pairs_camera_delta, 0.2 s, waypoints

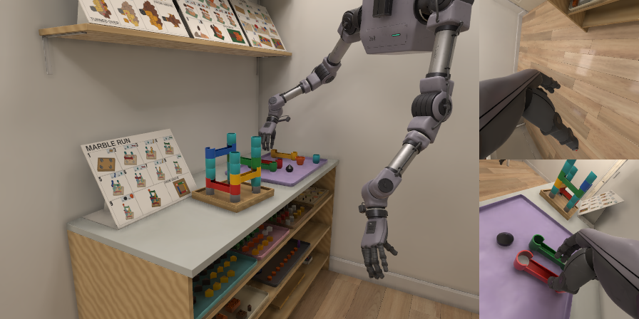R 160 -66 1821, 0 97 24, -53 21 -83, 39, tips 15 20 124, 23 74 125, 5 74 125, -11 40 66, -27 38 59. L 448 322 1042, 50 86 0, 76 -44 48, 96, tips 15 12 123, 26 -105 124, 5 -106 125, -16 -106 122, -40 -102 103. Base. Camera 1224, 0 -97 -24

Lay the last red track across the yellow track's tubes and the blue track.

R: position x=-1 y=+2 z=-5 rotation rx=-0.1 ry=+0.0 rz=+0.0 thumb thumb_x=+0 thumb_y=+0 thumb_z=+0 index index_x=+0 index_y=+0 index_z=+0 middle middle_x=+0 middle_y=+0 middle_z=+0 ring ring_x=+0 ring_y=+0 ring_z=+1 little little_x=+0 little_y=+0 little_z=+1 | L: position x=-1 y=+0 z=-6 rotation rx=-0.2 ry=+0.0 rz=+0.0 | base forward=+2 left=+3 turn_left=+0.0
